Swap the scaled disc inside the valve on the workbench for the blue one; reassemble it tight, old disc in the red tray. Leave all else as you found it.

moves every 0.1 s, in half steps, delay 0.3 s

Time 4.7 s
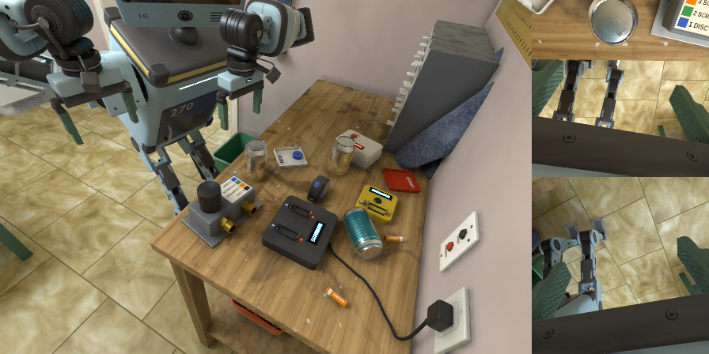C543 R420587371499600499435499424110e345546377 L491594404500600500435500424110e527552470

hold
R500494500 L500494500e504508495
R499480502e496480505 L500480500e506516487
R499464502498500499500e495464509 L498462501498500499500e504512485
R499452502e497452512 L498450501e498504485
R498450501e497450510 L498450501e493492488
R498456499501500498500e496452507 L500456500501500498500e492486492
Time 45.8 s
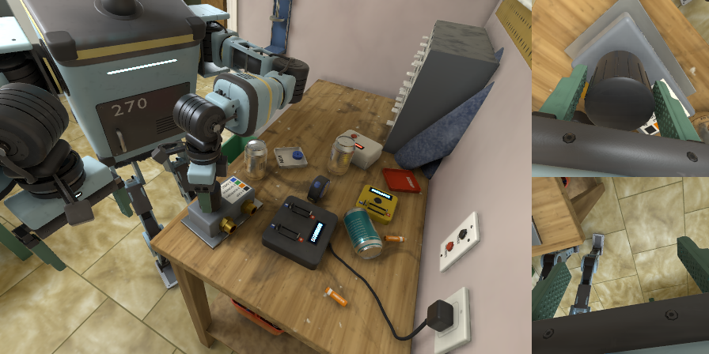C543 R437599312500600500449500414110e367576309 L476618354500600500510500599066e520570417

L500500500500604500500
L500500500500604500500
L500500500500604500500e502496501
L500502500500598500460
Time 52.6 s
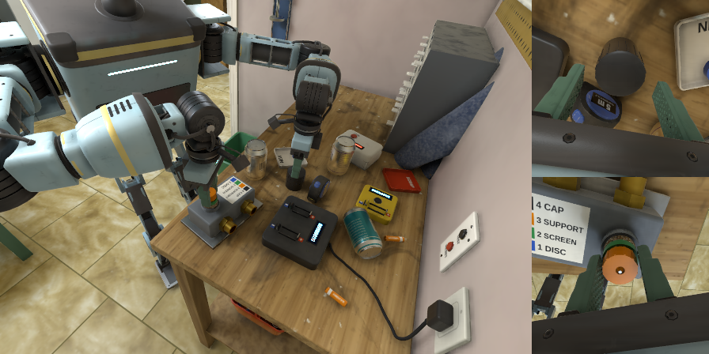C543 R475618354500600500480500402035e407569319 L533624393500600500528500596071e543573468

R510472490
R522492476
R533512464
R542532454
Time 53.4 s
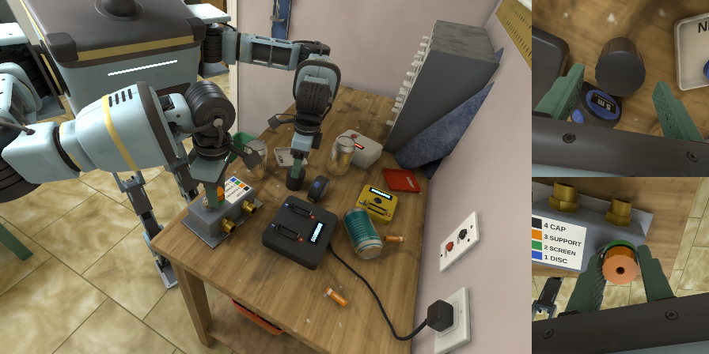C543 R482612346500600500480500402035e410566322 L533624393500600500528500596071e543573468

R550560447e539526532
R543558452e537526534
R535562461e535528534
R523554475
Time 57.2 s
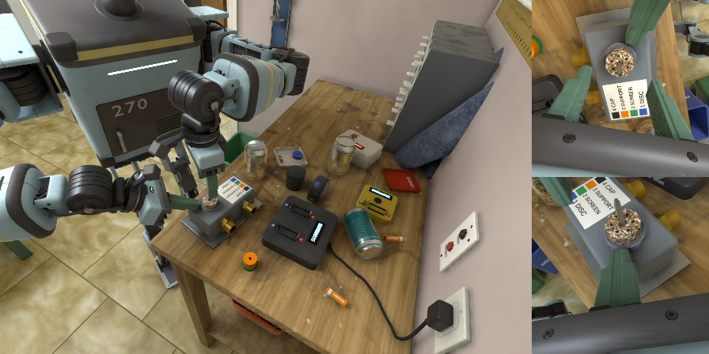C543 R467623353574556536544499410000e352592313 L476608354500600500452500588057e519564416

hold
hold
hold
hold
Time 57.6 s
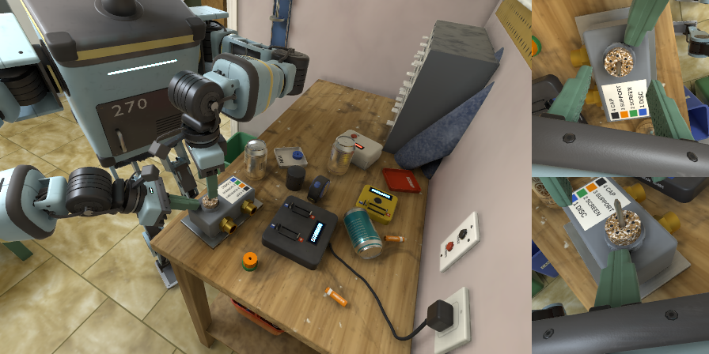C543 R467623353576554536544499410000e352592313 L476608354500600500452500588057e519565416

L503498495
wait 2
L502510497
L502524497500500500490
L502544497e502516501
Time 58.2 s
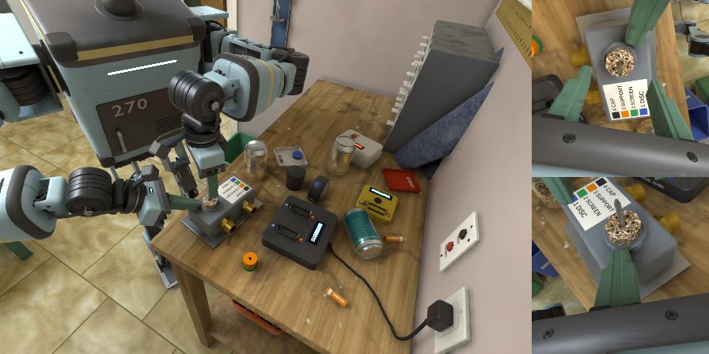C543 R467623353576554536544499410000e351592313 L476608354500600500452500588057e519564416

L502556497
L501548498
L501532498
L501516498
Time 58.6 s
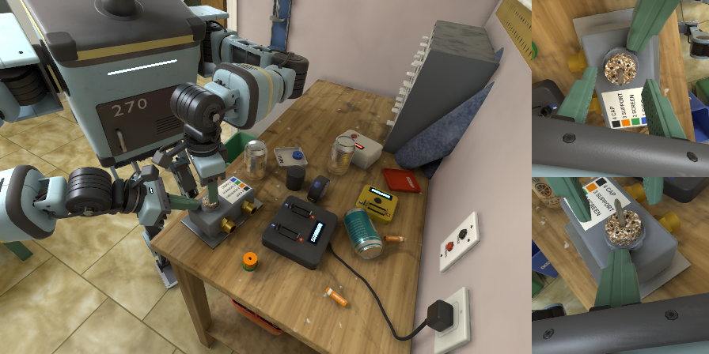C543 R467623353576554536544499410000e351592313 L476615353500600500452500588047e519567416

hold
L501502498
L502502497500500500460
L502502497500500500460
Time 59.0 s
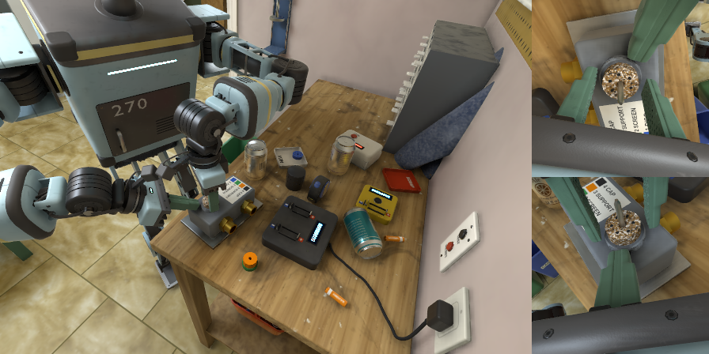C543 R467623353576554536544499410000e351592313 L476621354500600500452500588047e519571416

L501502496500500500460
L501500496500500500465
hold
hold
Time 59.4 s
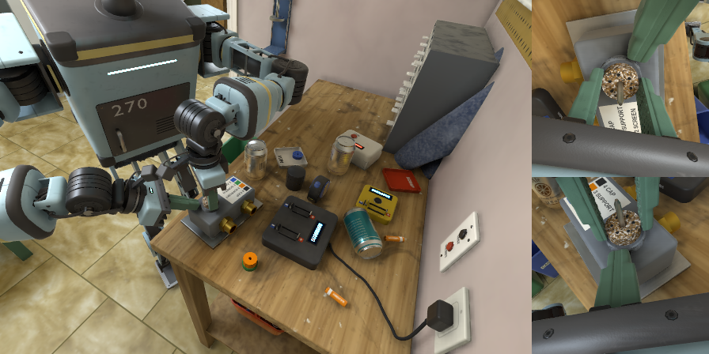C543 R467623353576554536544499410000e351592313 L476621354500600500452500588035e520571416

L501496496
L501492496
L501488496
L501484496
hold
L501484496
hold
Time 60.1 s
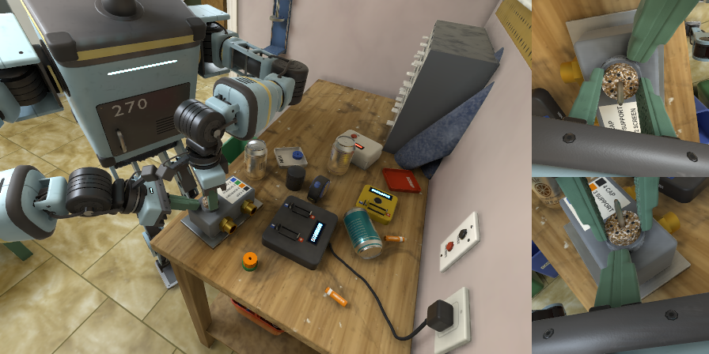C543 R467623353576554536544499410000e351592313 L476621354500600501452499588035e519571416

hold
L501478498
L501468498
L501460496
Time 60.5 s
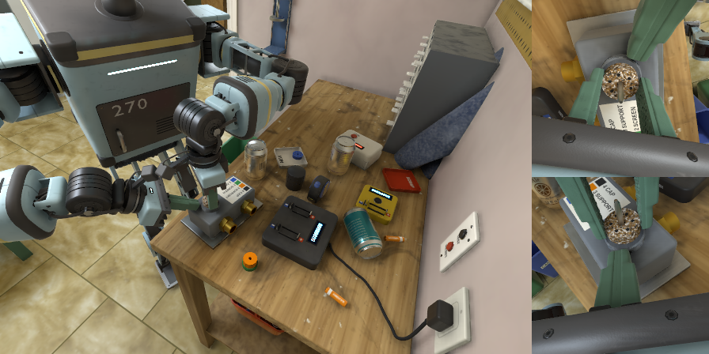C543 R467623353576554536544499410000e351592313 L476620354500600501452499588035e519571416

L501458496
L501446498
L501444498
L501452496
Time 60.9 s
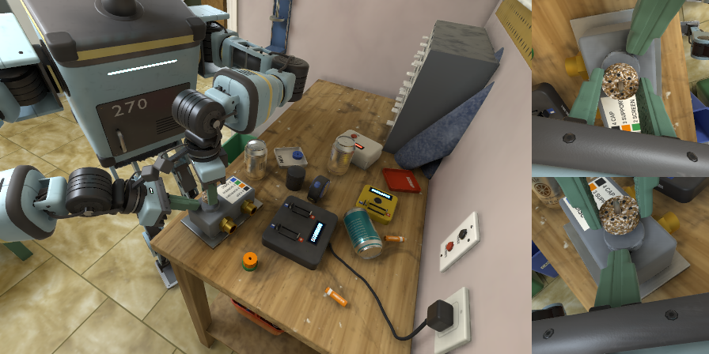C543 R467623353576554536544499410000e351592313 L476615354500600501452500588035e519569416

R497530500 L503466500500498500500
R498518499 L515484503502492501500e508484510
R500502497 L531484507500482503500
R502472497499500509500 L556488518498466503500
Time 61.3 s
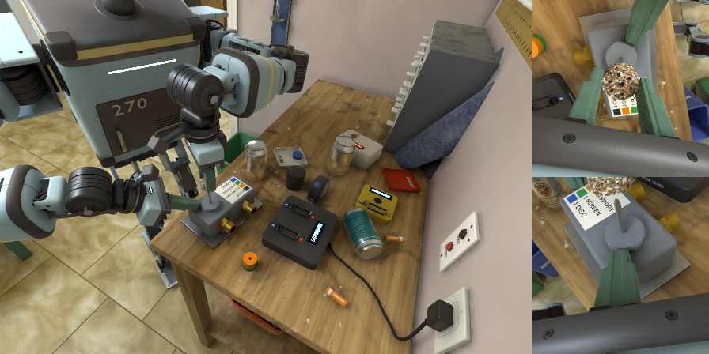C543 R467623353576554536544499410000e352592313 L476604353500600500452500588035e519563416

R509440494497504508540 L578498525497452505500
R520434485491512516540 L593510531497442505500
R536448474489518526540 L599518533495438504500
R552470458488526538540e598444486 L600522531495438504500
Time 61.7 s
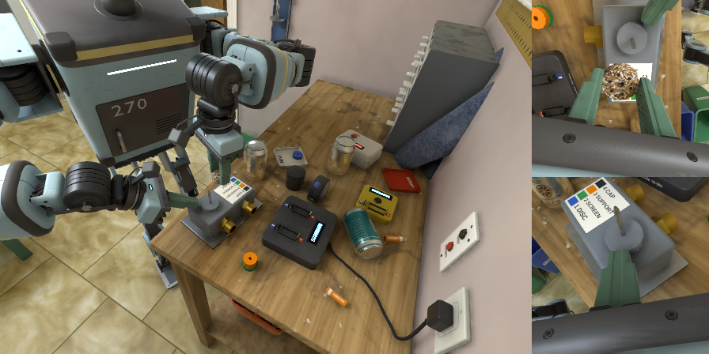C543 R467619352573558536544500410000e353590313 L485601356498600498436500577035e523561420

R563492449487532547530 L602522533493438503500e540512575
R565504446487534550500 L602524533493438503500e534510573
R563510449489534551500 L600522531492438501500
R558518453494534550500 L594522530493442500500
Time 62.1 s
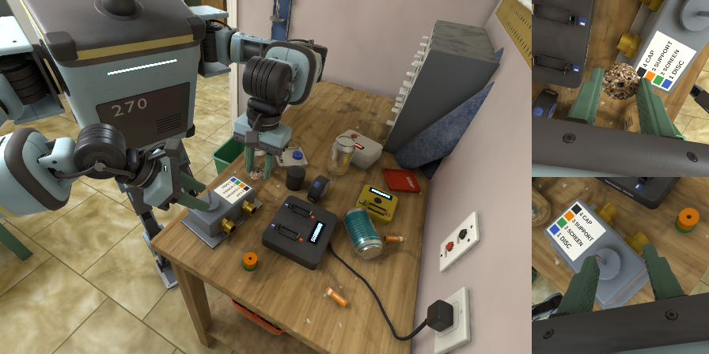C543 R476610345562576519529501404053e367580310 L507604363497600493408500539035e534564435

R553520456497532547500 L588516528493446500500
R546528462498528540500 L585516526494448498500
R542536468502524536500 L585516526494450498500
R537546472503522531500 L584518527494450498500e508504540
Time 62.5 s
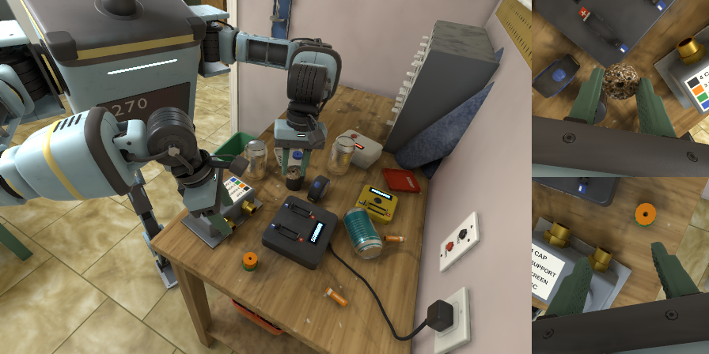C543 R490612333532595502503501400062e395569314 L528609370501599486400500495035e540567451

R528560478503516524500 L591520530495444497500e507502539
R520568485503512517500 L600518531493440495500e505504531
R511560491501506508500 L603520534493438495500e504508525
R505538496500502503500 L604520537495438494500e503508520
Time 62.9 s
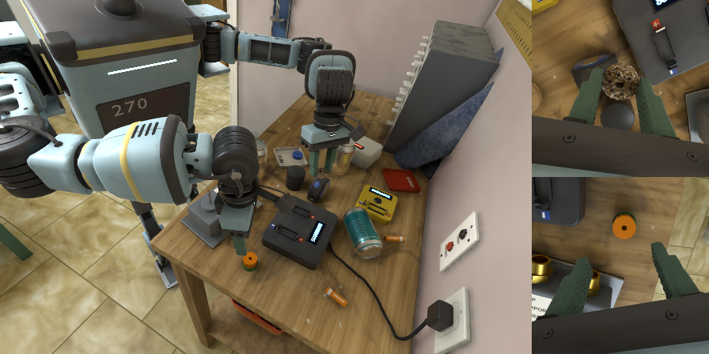C543 R499620327506600499485500401062e417568326 L547613376508598484410500456035e542569460

R501520498 L604520537496438492500e501506508
L604518537496436492500e500504500
L604520537496436492500e499504492
L603522538499438492500
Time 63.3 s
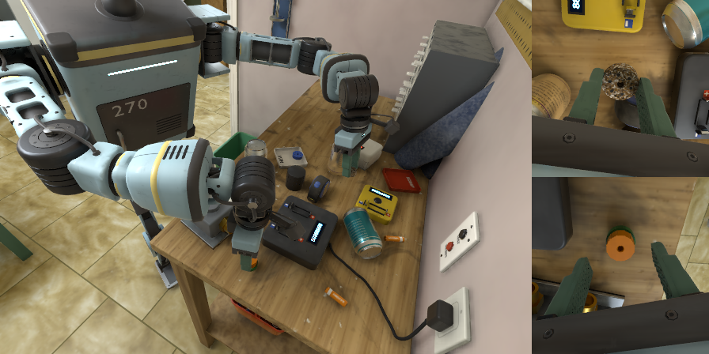C543 R501631325500600500481500402062e424573333 L570617384519597486441500420035e543570466

L601520537499438492500
L598522535500440493500
L589528531500448493500
L569530524500458493500
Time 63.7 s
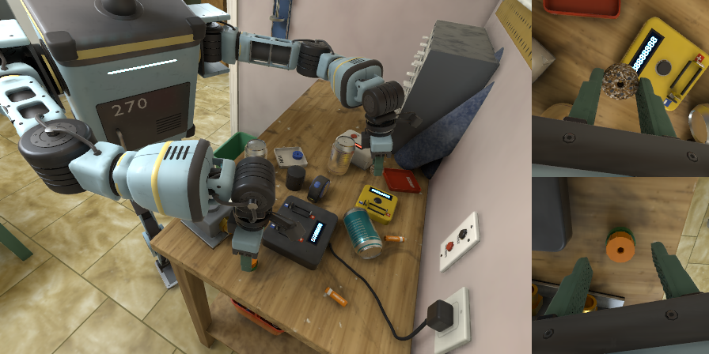C543 R501631325500600500481500402062e425573333 L596622394530595497491500400035e543572463

L541530514502474494500
L518524505502488497500
L504514501
hold
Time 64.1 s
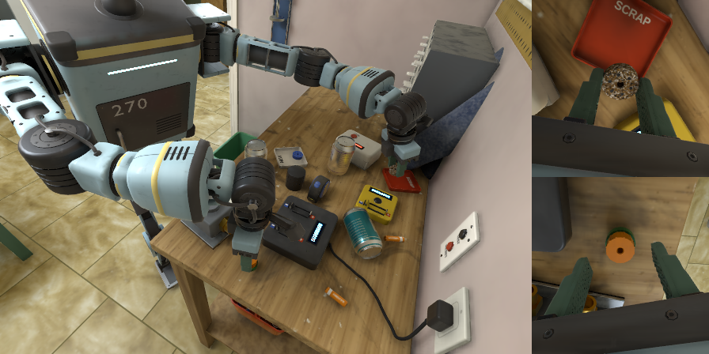C543 R501631325500600500481500402062e425573333 L611628400533594508523500403035e540574451

hold
hold
hold
hold
L499502502
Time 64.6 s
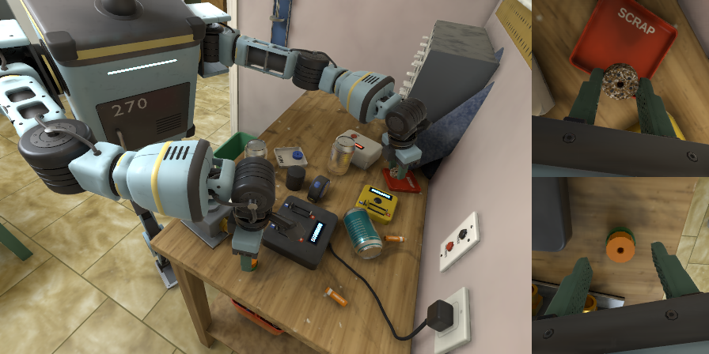C543 R501631325500600500481500402062e425573333 L612630400533594509525501403035e539575450

hold
hold
L498500499
hold
hold
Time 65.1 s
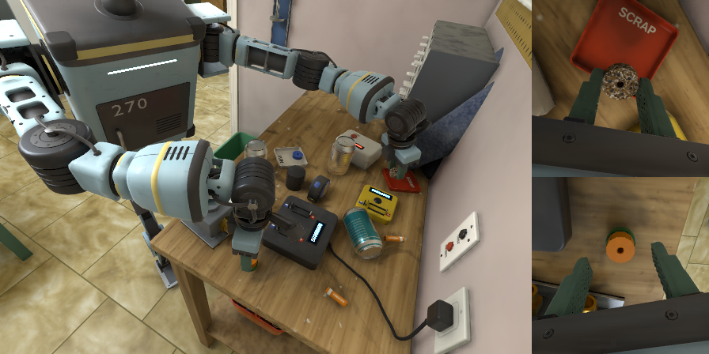C543 R501631325500600500481500402062e425573333 L612630400533594509525501403035e540575450

R498504499 L505502503
R498512499500500500487 L511508505
R500526500 L521514508
R500540500 L529520511
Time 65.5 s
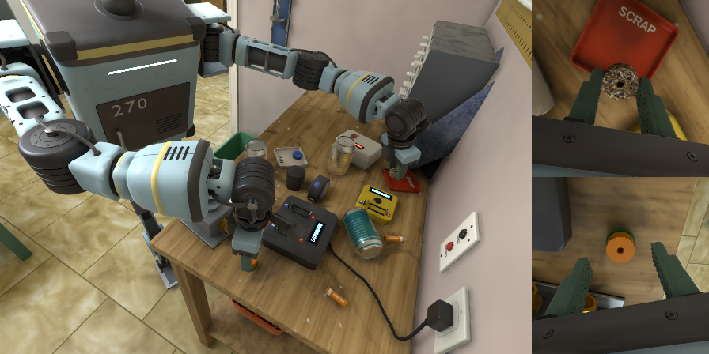C543 R501631325500600500481500402062e425573333 L612630400533594509525501403035e540575450

R500538500 L526526511
R500528500 L514528508
R500516500 L505522503
L502516501
